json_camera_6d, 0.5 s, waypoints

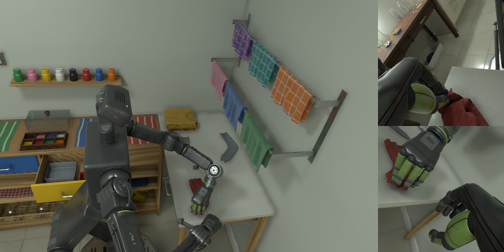R 88 465 1255, 4 64 76, 52 -67 53, 34, tips 15 22 124, 22 71 125, 4 71 125, -13 72 122, -28 74 109. L 30 418 1393, -18 85 50, 54 -34 77, 0, tips 14 -39 125, 18 -51 126, 4 -49 125, -13 -47 121, -28 -49 109. Base. Camera 1383, 10 -79 -60
{"right": {"position": [0.088, 0.465, 1.255], "rotation": [-0.851, -0.377, 0.365, 0.523, -0.667, 0.531], "gripper": 0.034, "thumb": [0.015, 0.022, 0.124], "index": [0.022, 0.071, 0.125], "middle": [0.004, 0.071, 0.125], "ring": [-0.013, 0.072, 0.122], "little": [-0.028, 0.074, 0.109]}, "left": {"position": [0.030, 0.418, 1.393], "rotation": [-0.826, -0.404, 0.393, 0.536, -0.345, 0.771], "gripper": 0.000, "thumb": [0.014, -0.039, 0.125], "index": [0.018, -0.051, 0.126], "middle": [0.004, -0.049, 0.125], "ring": [-0.013, -0.047, 0.121], "little": [-0.028, -0.049, 0.109]}, "base": [0.000, 0.000, 0.000]}

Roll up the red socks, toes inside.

{"right": {"position": [0.088, 0.466, 1.254], "rotation": [-0.851, -0.377, 0.365, 0.523, -0.667, 0.531], "gripper": 0.034, "thumb": [0.015, 0.022, 0.124], "index": [0.021, 0.071, 0.125], "middle": [0.004, 0.071, 0.125], "ring": [-0.013, 0.072, 0.121], "little": [-0.027, 0.073, 0.109]}, "left": {"position": [0.032, 0.415, 1.396], "rotation": [-0.828, -0.401, 0.393, 0.529, -0.324, 0.784], "gripper": 0.000, "thumb": [0.017, -0.062, 0.115], "index": [0.020, -0.037, 0.120], "middle": [0.005, -0.043, 0.122], "ring": [-0.013, -0.047, 0.121], "little": [-0.028, -0.049, 0.109]}, "base": [0.000, 0.000, 0.000]}
